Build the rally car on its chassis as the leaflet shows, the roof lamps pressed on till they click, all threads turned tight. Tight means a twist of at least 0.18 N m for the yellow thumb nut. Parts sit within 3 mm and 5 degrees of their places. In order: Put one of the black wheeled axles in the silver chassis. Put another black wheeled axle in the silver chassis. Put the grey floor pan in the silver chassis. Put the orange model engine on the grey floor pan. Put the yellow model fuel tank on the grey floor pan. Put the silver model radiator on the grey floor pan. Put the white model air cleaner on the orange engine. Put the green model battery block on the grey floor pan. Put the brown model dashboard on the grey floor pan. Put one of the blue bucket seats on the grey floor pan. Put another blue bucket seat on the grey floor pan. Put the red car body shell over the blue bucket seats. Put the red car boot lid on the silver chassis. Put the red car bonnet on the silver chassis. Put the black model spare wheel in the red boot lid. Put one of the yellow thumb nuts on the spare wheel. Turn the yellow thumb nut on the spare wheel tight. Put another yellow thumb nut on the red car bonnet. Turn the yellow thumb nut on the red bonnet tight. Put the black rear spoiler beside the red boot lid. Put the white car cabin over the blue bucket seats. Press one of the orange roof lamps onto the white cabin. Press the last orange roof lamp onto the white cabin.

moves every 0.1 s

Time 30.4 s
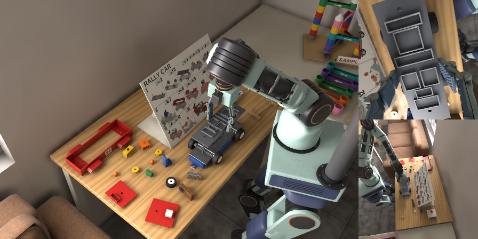C546 R537751486500600501576500435079e526628416

R499502500
hold
hold
R501504500501499500500
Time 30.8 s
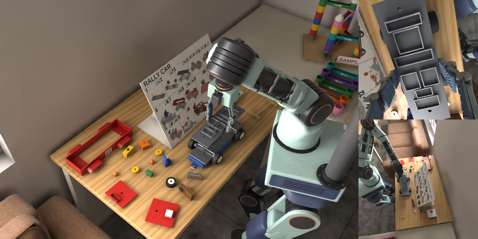C546 R537751486500600501576501435079e525628417

R501509500
R501511500
R500510501
R500510500
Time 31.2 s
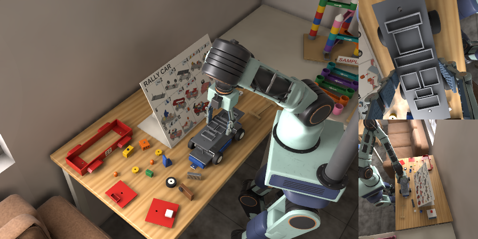C546 R537756486500600501576501436079e523630419

R500512500e492509505
R500517500e489513507
R500522500e486516510
R500524500e485518510
